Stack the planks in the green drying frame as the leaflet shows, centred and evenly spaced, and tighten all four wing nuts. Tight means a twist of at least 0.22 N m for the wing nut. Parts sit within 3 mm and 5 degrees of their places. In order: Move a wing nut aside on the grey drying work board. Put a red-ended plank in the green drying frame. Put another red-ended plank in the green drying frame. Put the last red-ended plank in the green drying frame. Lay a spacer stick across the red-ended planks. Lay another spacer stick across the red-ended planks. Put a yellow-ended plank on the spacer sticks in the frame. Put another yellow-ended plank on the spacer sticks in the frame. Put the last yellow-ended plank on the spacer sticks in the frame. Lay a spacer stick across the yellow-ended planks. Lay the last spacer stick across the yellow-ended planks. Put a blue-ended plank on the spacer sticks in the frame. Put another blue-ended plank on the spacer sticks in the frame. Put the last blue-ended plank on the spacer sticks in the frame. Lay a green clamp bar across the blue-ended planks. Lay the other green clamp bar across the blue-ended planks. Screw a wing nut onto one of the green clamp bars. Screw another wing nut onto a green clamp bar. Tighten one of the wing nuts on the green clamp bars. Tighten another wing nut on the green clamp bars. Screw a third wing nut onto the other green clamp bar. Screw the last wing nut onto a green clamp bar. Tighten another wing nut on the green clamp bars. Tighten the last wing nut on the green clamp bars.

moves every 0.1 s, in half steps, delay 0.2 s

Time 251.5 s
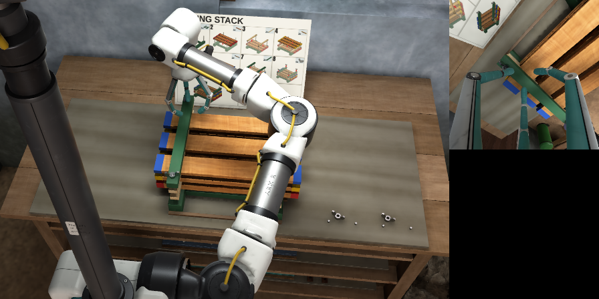C554 R472780492500600500516500401050t500468700i527516699m473515699e532717424

R502498543500498500500t500497500
R521498537t500494501
R538498521t500493501
R546498504t500493501
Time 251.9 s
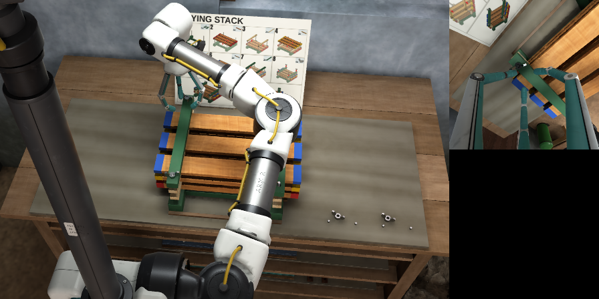C554 R467780498500600500518500402045t500475699i527516699m473515699e525717427

R542498485502498498500t500494500
R532500468
R516500458500498500500e540498485
R498498453t500503500e532496486
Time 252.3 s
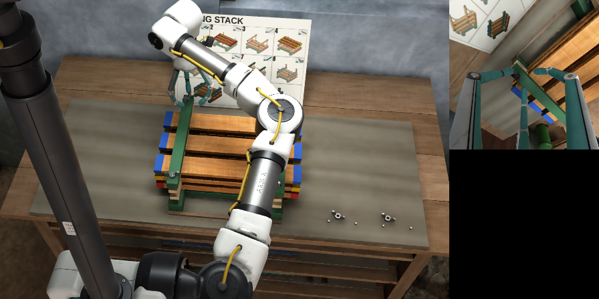C554 R474780500500600500519500402052t500466700i527516699m473515699e528718426

R479498461t500505500
R462498471t500507499
R453498490500498500500t500507499
R451498506t500507499
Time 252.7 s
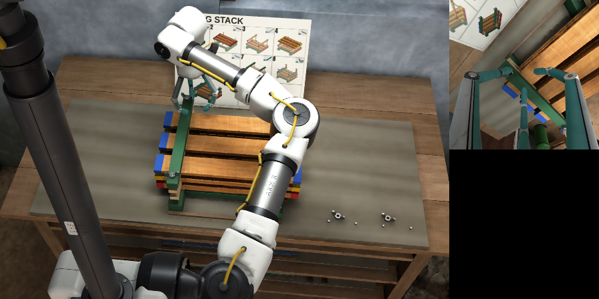C554 R476781494500600500520500402054t500463700i527516699m473515699e535717423

R457498523500496500500t500506499
R469498534t500502500
R493498541
R513498540500498500500t500494501
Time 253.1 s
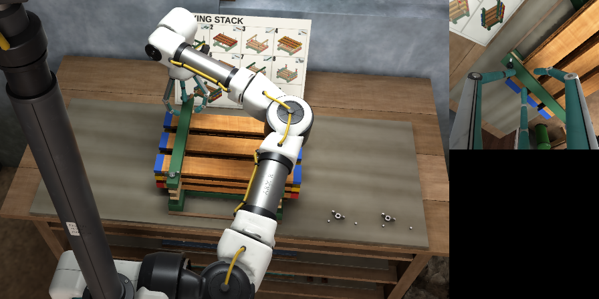C554 R469781494500600500520500402046t500473698i527516699m473515699e530717425

R531498528500498500500t500493501
R541498511t500493501e515500496
R543498492t500493501e536498487
R540498475502498500500t500496501
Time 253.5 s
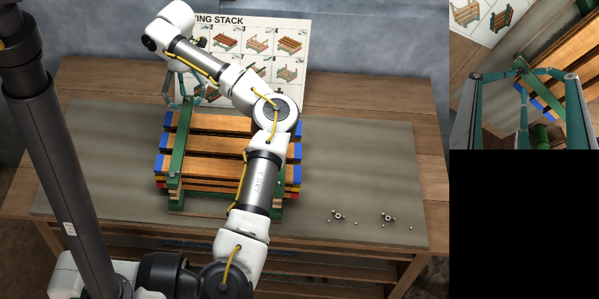C554 R469781500500600500522500402047t500473699i527516699m473515699e524718427

R523498461
R506498454500498500500
R483498457t500504500
R468498466t500506499
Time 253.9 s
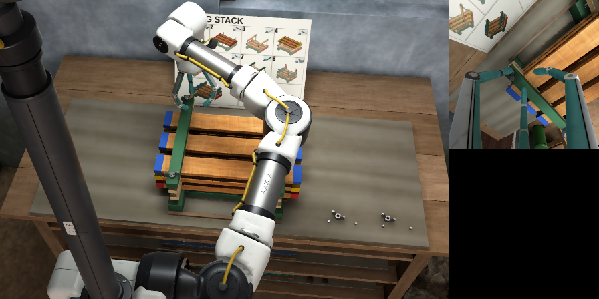C554 R476781498500600501523501403053t500464700i527516699m473515699e532718424

R456498482t500507499
R450498497500498500500t500507499
R453498518500496500500t500506499
R462500531
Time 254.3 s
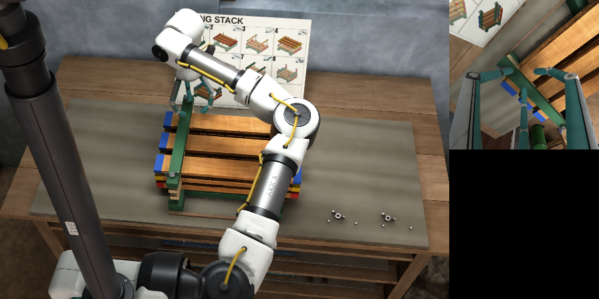C554 R474781492500600500523500403052t500466700i527516699m473515699e534718423

R485500540e455498516
R507500541500498500500t500495501
R528498532t500493501
R538498519t500493501
